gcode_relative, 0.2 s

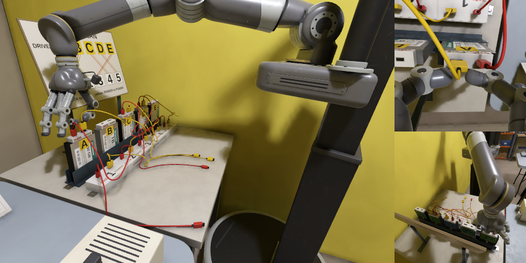R 609 483 199, -14 3 -99, -34 94 7, 16, tips 0 -23 159, 30 95 176, 0 16 162, -30 94 176. Base. Camera -53 755 454, 52 -76 -39, -80 -59 8

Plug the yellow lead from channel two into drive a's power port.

G91 G1 X0.6 Y-1.7 Z-0.3 A0.0 B0.0 C0.0 S0.7
M100 (thumb) 0.0 1.7 -0.7
M100 (middle) 0.0 -1.9 -1.0
